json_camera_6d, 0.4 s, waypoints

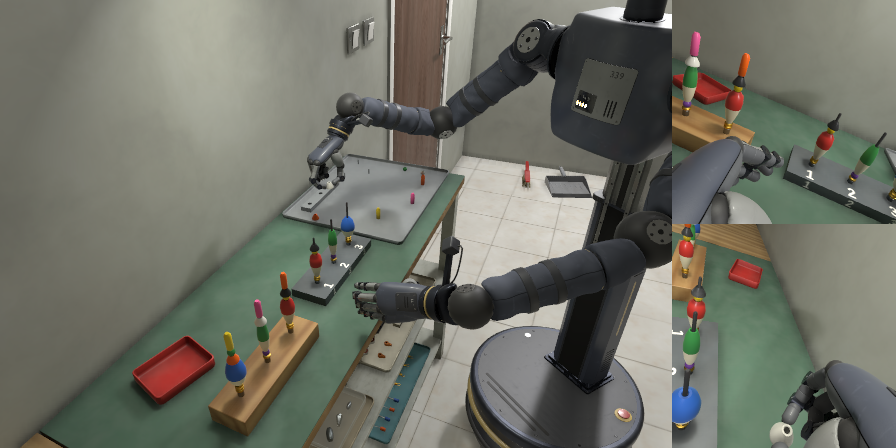R -19 -95 1290, 14 93 35, -86 29 -43, 8, tips 18 30 107, 18 62 109, 6 44 68, -10 42 60, -21 40 55. L 104 128 987, -6 1 100, 100 -6 7, 96, tips 15 12 123, 21 -106 124, 4 -106 125, -12 -107 122, -28 -104 102. Base. Camera 755, -5 -84 -54
{"right": {"position": [-0.019, -0.095, 1.290], "rotation": [0.496, 0.239, -0.835, -0.857, 0.287, -0.427], "gripper": 0.008, "thumb": [0.018, 0.030, 0.107], "index": [0.018, 0.062, 0.109], "middle": [0.006, 0.044, 0.068], "ring": [-0.010, 0.042, 0.060], "little": [-0.021, 0.040, 0.055]}, "left": {"position": [0.104, 0.128, 0.987], "rotation": [-0.056, -0.998, 0.003, 0.996, -0.056, 0.065], "gripper": 0.096, "thumb": [0.015, 0.012, 0.123], "index": [0.021, -0.106, 0.124], "middle": [0.004, -0.106, 0.125], "ring": [-0.012, -0.107, 0.122], "little": [-0.028, -0.104, 0.102]}, "base": [0.000, 0.000, 0.000]}

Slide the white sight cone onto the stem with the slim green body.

{"right": {"position": [-0.026, -0.033, 1.146], "rotation": [0.658, 0.163, -0.735, -0.732, 0.367, -0.574], "gripper": 0.005, "thumb": [0.018, 0.032, 0.105], "index": [0.019, 0.057, 0.107], "middle": [0.006, 0.044, 0.068], "ring": [-0.010, 0.042, 0.060], "little": [-0.021, 0.040, 0.054]}, "left": {"position": [0.104, 0.128, 0.987], "rotation": [-0.056, -0.998, 0.003, 0.996, -0.056, 0.065], "gripper": 0.096, "thumb": [0.015, 0.012, 0.123], "index": [0.021, -0.106, 0.124], "middle": [0.004, -0.106, 0.125], "ring": [-0.012, -0.107, 0.122], "little": [-0.028, -0.104, 0.102]}, "base": [0.000, 0.000, 0.000]}
